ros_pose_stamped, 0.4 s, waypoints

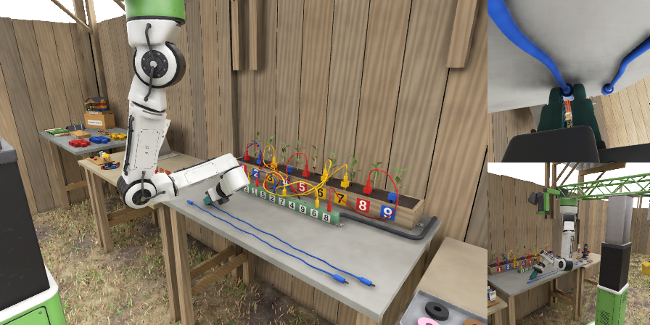R 595 174 20, 2 79 -61, -100 3 0, 12. Base. Camera -93 -712 538, 68 67 -30, 70 -72 -2
pose: {position: {x: 0.5949, y: 0.1741, z: 0.0202}, orientation: {x: -0.627, y: 0.643, z: 0.306, w: 0.317}}
gripper: {position: 0.0119}
base: {forward: 0.0000, left: 0.0000, turn_left: 0.000}

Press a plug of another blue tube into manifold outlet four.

pose: {position: {x: 0.5988, y: 0.1742, z: 0.0556}, orientation: {x: -0.635, y: 0.639, z: 0.296, w: 0.318}}
gripper: {position: 0.0003}
base: {forward: 0.0000, left: 0.0001, turn_left: 0.000}
